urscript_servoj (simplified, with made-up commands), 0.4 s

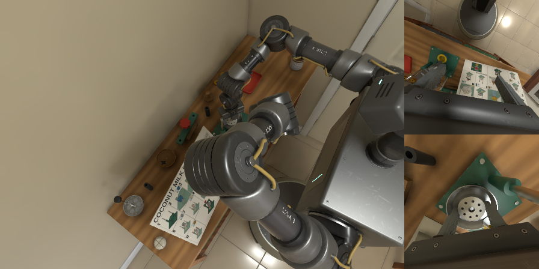R joints 91 16 -117 92 -63 0 23, 521 -142 926, 0 0 -100, -60 -80 0, 56. L joints 139 2 -107 128 -47 30 -134, 325 25 1206, 0 0 -100, -10 100 0, 110. Torso joints 838. Base. Camera 256 344 1993, 30 -30 -91, -86 -50 -11
right: servoj([1.5904, 0.2737, -2.0429, 1.6129, -1.1053, -0.0007, 0.4051])
right: rq_move(124)
left: servoj([2.4309, 0.0434, -1.8659, 2.2421, -0.8165, 0.5177, -2.3404])
left: rq_move(0)
set_torso([0.838])
set_base([0.000, 0.000, 0.0000])

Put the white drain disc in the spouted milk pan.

right: servoj([1.5849, 0.2727, -2.0459, 1.6101, -1.1010, -0.0048, 0.3948])
right: rq_move(89)
set_base([0.000, 0.000, -0.0004])
